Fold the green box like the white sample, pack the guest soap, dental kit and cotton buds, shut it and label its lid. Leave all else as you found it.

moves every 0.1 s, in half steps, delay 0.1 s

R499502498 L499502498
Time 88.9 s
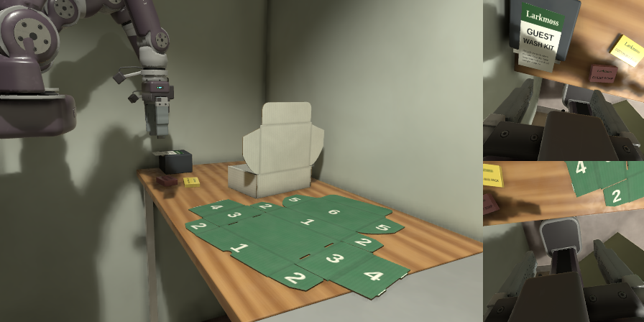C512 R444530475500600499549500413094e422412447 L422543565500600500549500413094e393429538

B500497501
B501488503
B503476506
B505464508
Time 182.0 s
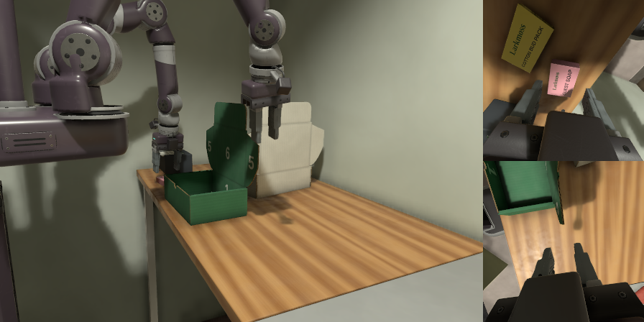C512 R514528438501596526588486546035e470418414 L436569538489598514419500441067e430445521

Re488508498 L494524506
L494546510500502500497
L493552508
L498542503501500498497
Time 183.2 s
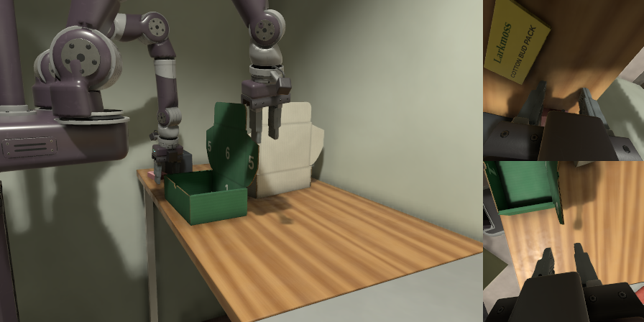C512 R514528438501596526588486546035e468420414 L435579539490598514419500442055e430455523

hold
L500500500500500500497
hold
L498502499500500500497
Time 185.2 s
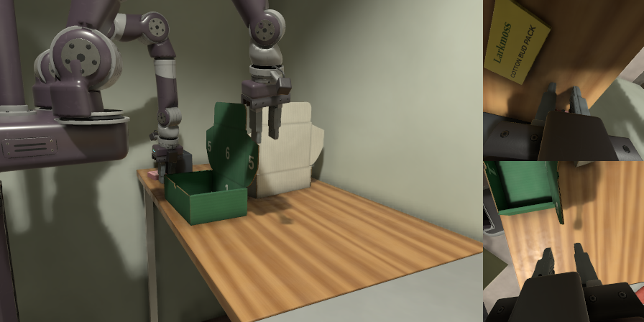C512 R514528438501596526588486546035e468420414 L435579539490598514419500442025e430455523

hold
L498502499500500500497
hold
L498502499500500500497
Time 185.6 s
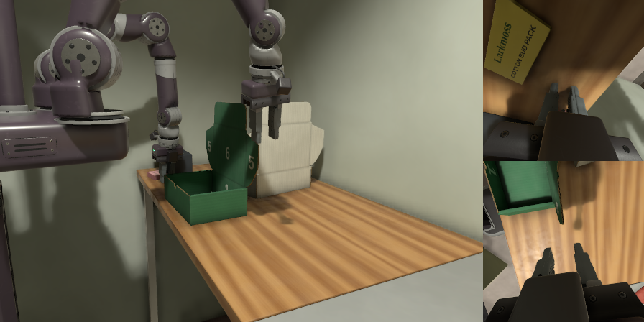C512 R514528438501596526588486546035e468420414 L435579539490598514419500442019e430455523

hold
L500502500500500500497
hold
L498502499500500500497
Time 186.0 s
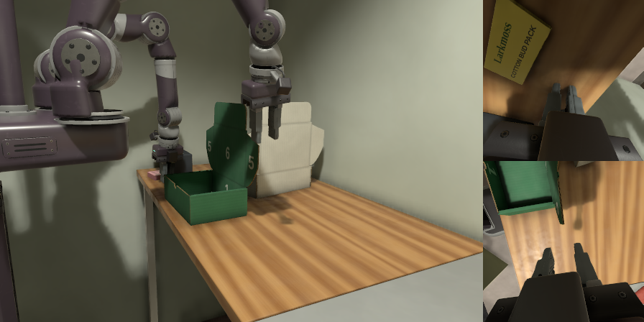C512 R514528438501596526588486546035e468420414 L435579540490598514419500442013e430455523

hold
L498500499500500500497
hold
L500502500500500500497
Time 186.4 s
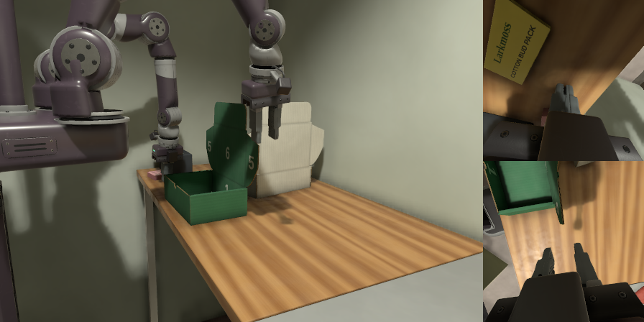C512 R514528438501596526588486546035e468420414 L435579539489598514419500442003e430455523

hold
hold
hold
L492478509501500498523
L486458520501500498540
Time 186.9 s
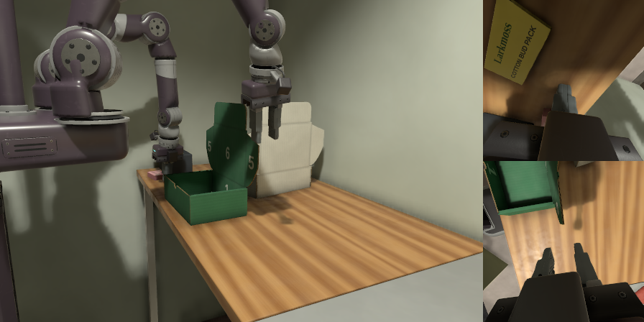C512 R514528438501596526588486546035e468420414 L435579539489598514419500442000e431455524

L478460536502500501540
L468474549501500503533
L458486562503500504500
L456494565505500503500
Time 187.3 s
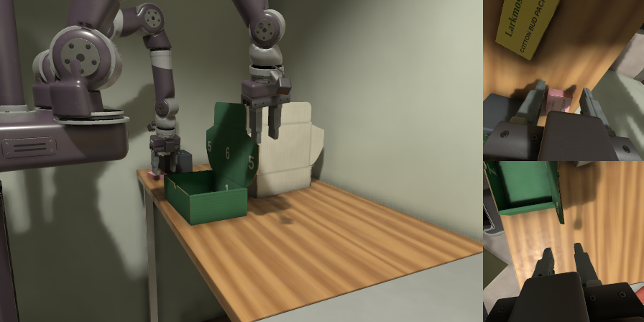C512 R514528438501596526588486546035e468420414 L431571547489598515419500442067e425448528

L469498542
hold
L499500502
hold
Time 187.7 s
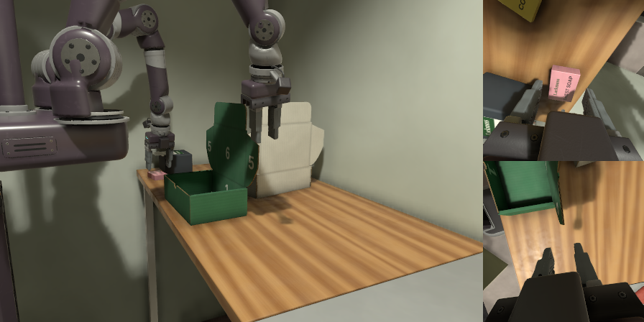C512 R514528438501596526588486546035e468420414 L424570556488598517419500442067e420447533

hold
L498522495500512500500
L497540489500520500497
L499544490500516500500
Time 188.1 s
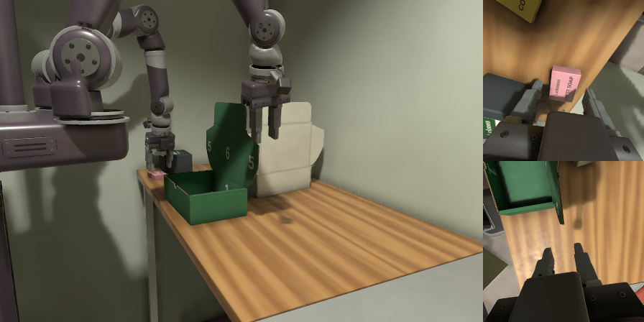C512 R514528438501596526588486546035e468420414 L425572556488598517417500445067e420449533

L498536495500508500497
L499522497
hold
L500502500
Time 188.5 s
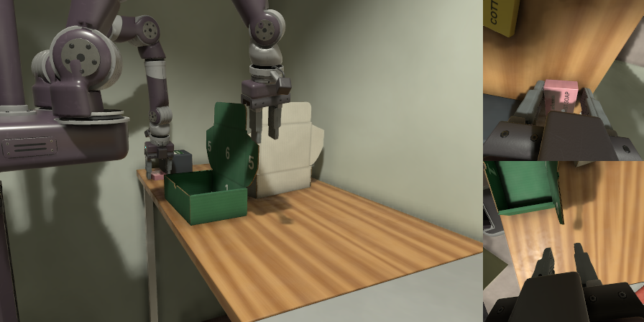C512 R514528438501596526588486546035e468420414 L424579554489598518413499451061e421456533

L498502499501500498497
hold
L498500499500500500497
hold
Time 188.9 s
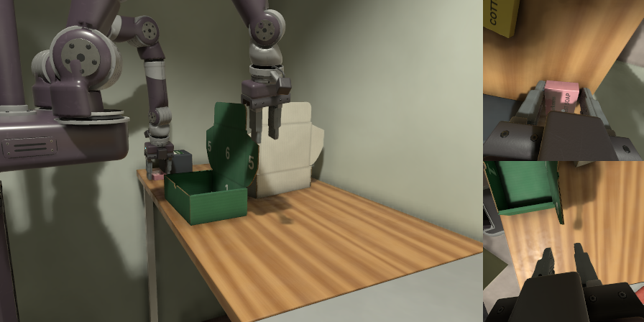C512 R514528438501596526588486546035e468420414 L424579554490598518413500451058e420456532

L500502500500500500497
hold
L498502499500500500497
hold
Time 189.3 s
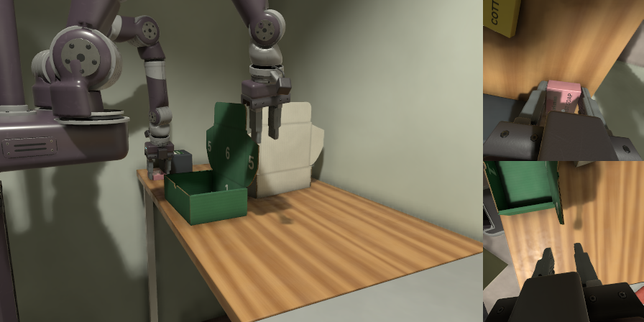C512 R514528438501596526588486546035e468420414 L425579555490598518413500451052e420456533

hold
hold
L505456491
L514416480
L534418452501500498500
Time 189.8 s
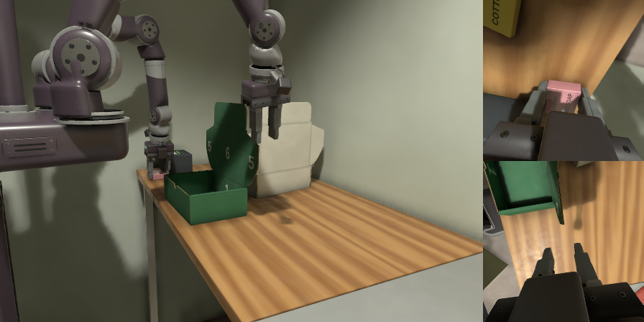C512 R514528438501596526588486546035e468420414 L425576554490598518413500451051e420453532

L550442427
L560456414501502498500
L562462411
L563466409499502497497
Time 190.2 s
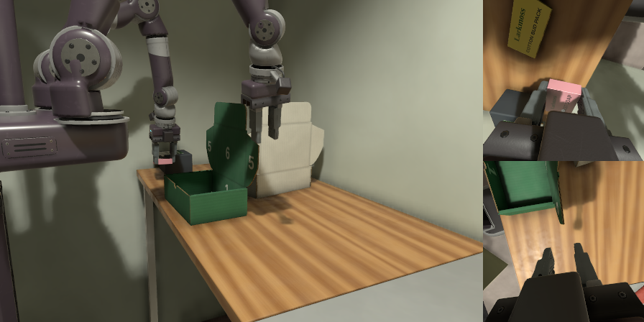C512 R514528438501596526588486546035e468420414 L435561541491598520412502452050e425439518

L561470408499502497496
L564478407499502497508
L565486406499502497500
L565496406500502496500
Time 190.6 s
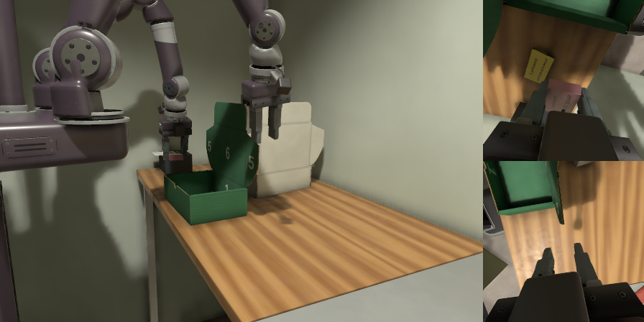C512 R514528438501596526588486546035e468420414 L448554521493598520412503453050e430434502

L567502405500502496500
L567508405
L565512408499502497500
L559534421500502496500
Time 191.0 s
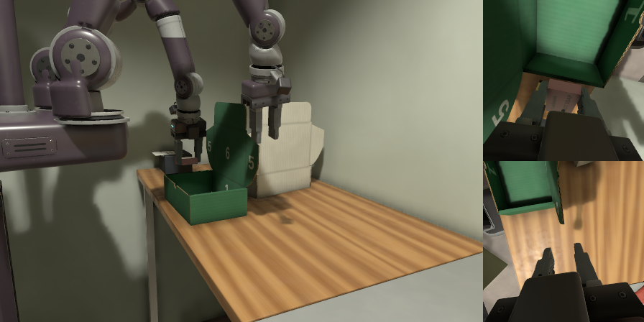C512 R514528438501596526588486546035e468420414 L462554501495598521411505454050e436436487

L548560440
L532582468
L517592491
L508580502
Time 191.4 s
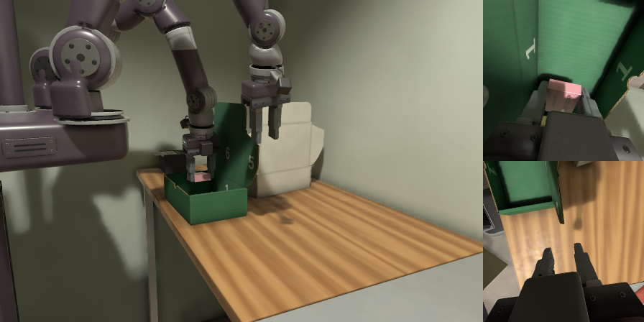C512 R514528438501596526588486546035e468420414 L473565489496598522411506455050e444448478

L504560505501500498511
L501532503
hold
hold
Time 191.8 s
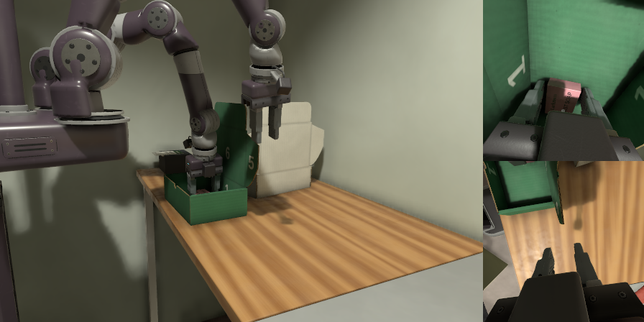C512 R514528438501596526588486546035e468420414 L474578489496597522411507455061e449459478

L498502499
hold
hold
hold
L496456500
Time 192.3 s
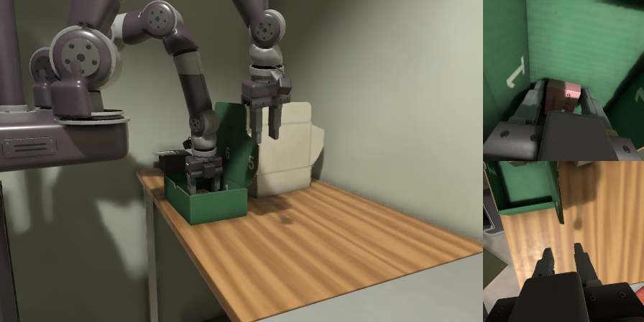C512 R514528438501596526588486546035e468420414 L474578489497597522411507455061e449459478

L490410497
L479394500498500499500
L467402514496500500503
L453430542488500500500
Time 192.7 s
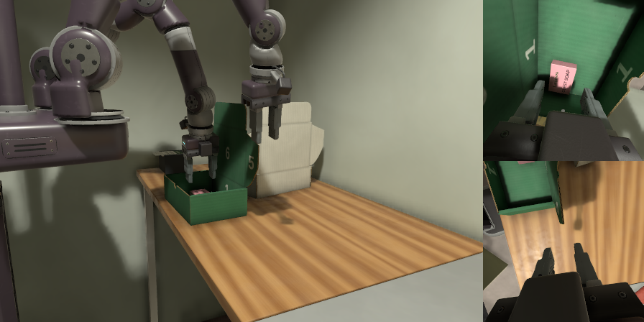C512 R514528438501596526588486546035e468420414 L471560489498598521411508455061e443446479

L440458570482504499500
L440482590479512497500
L447494599478520494503
L453508600476522493500
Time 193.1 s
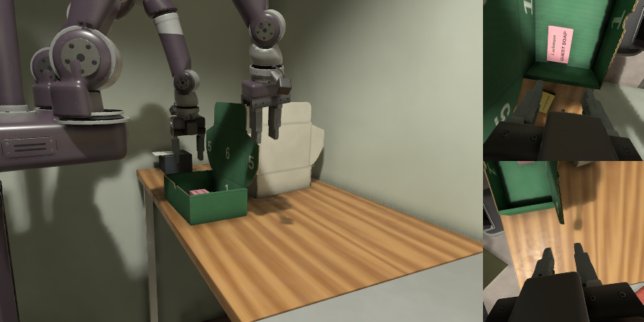C512 R514528438501596526588486546035e468420414 L460552504500600508408503460067e433433492

L458520598478522494500
L470538593479522497500
L484554590479524497503
L510568579482524499500
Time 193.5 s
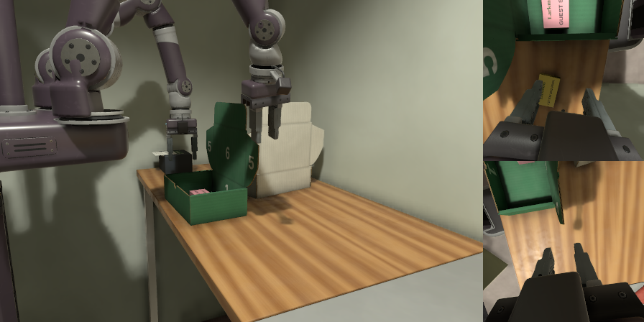C512 R514528438501596526588486546035e468420414 L452558525503599490403501475070e428436514

L537570569489524499500
L532548541498516499500
L513520514
hold
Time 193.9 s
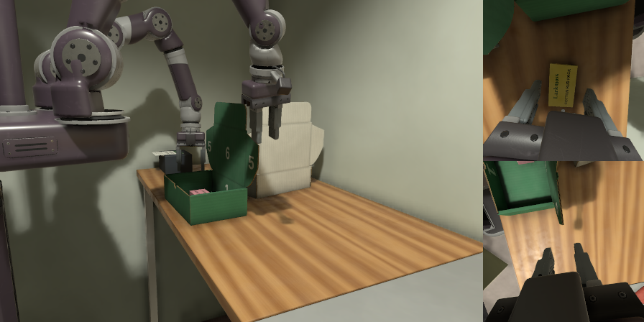C512 R514528438501596526588486546035e468420414 L458569536501598483401500489070e431451527

L498500499500500500500
hold
hold
L497524505501490498500
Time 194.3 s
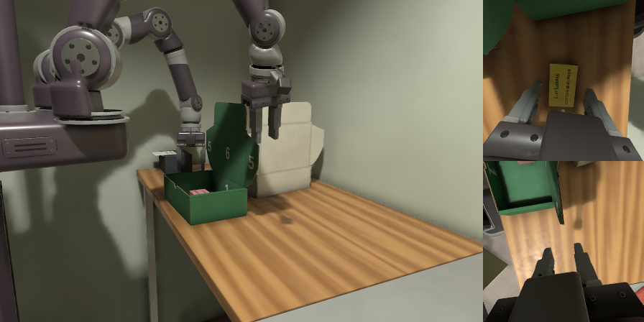C512 R514528438501596526588486546035e468420414 L458569537501598483401499489070e432451527

L494546510501480498497
L495552509500484500500
L497544505500492500497
L499526502
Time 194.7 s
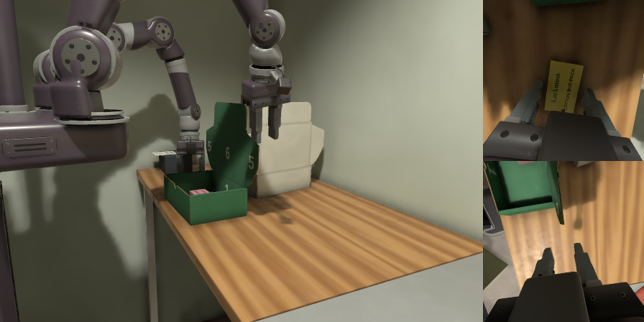C512 R514528438501596526588486546035e468420414 L457577538503598483402500479064e433457530

L498510499
hold
L498500499500500500497
hold
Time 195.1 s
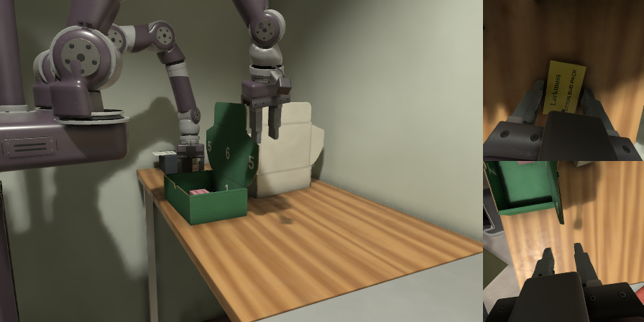C512 R514528438501596526588486546035e468420414 L457579538504598483402500479061e433460531

L498502499500500500497
hold
L498502499500500500497
hold
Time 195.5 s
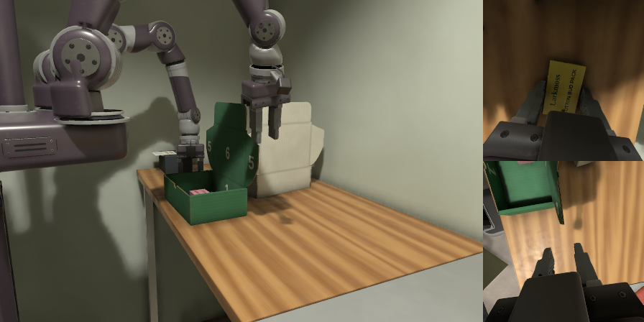C512 R514528438501596526588486546035e468420414 L457579538504598483402500479055e433460531

L500500500500500500497
hold
L498502499500500500497
L498502499
hold
